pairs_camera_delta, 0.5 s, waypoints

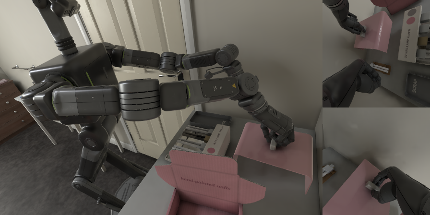R 369 106 569, 21 82 54, 82 15 -55, 11, tips 15 35 124, 24 61 125, 6 61 125, -10 42 56, -22 41 51. L 353 -26 769, 35 51 78, -39 -68 62, 0, tips 15 -41 124, 21 -51 126, 4 -49 125, -12 -51 122, -27 -53 110. Base. Camera 1431, -22 -82 -54

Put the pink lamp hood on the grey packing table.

R: position x=+16 y=+59 z=+39 rotation rx=-0.2 ry=+0.0 rz=-0.3 grip=-11 thumb thumb_x=+2 thumb_y=+17 thumb_z=-6 index index_x=-1 index_y=-7 index_z=-2 middle middle_x=-1 middle_y=-9 middle_z=-4 ring ring_x=+0 ring_y=+0 ring_z=+0 little little_x=+1 little_y=-1 little_z=+1 | L: position x=+0 y=+0 z=+0 grip=+1 thumb thumb_x=+0 thumb_y=-3 thumb_z=-1 index index_x=+0 index_y=+3 index_z=-1 middle middle_x=+0 middle_y=+0 middle_z=+0 ring ring_x=+0 ring_y=+0 ring_z=+0 little little_x=+0 little_y=+0 little_z=+0 | base forward=+0 left=+0 turn_left=+0.0
